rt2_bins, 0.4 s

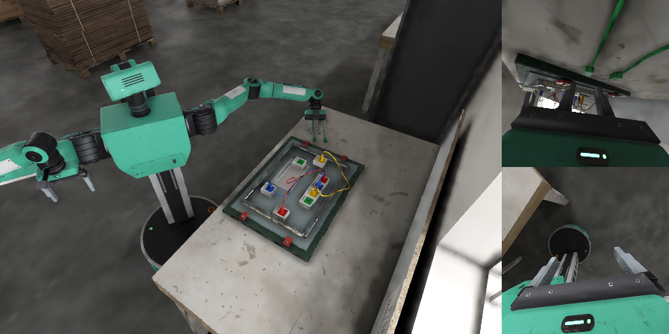R 333 -275 299, 0 0 -100, 0 -100 0, 110. L 89 845 27, 74 -34 -58, 42 91 -1, 38. Base. Camera 1141 92 1053, -66 23 -72, 36 93 -3

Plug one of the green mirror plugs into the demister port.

0 128 128 128 128 128 128 0 134 126 98 128 128 123 184 128 128 128
